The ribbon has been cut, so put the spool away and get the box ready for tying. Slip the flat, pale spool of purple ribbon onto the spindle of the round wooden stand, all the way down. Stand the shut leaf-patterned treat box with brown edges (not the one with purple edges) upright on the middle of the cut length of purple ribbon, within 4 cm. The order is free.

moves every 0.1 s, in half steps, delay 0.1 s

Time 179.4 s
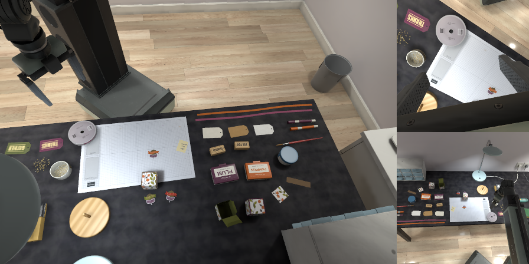C562 R409642356500600501559499580110e408575381

hold
R498500502501496504500
R497500505500488512500
R495498507501482518500
R494494509502478522500
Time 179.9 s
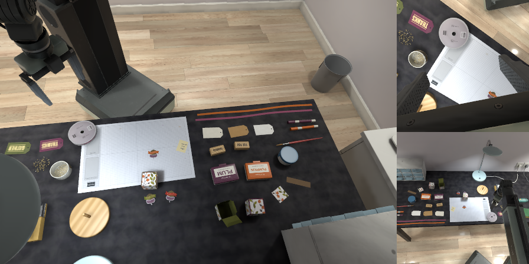C562 R409642357494600501554502584110e410575381

R489490508503474526500
R491488508503474526500
R493486505503476526500
R491484504503476526500
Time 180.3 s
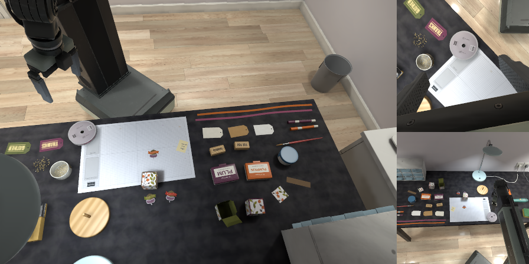C562 R407640359476597500537509593110e418574383

R493480503503476526500
R494476503503476528500
R496474503503476528500
R496472503503476528500
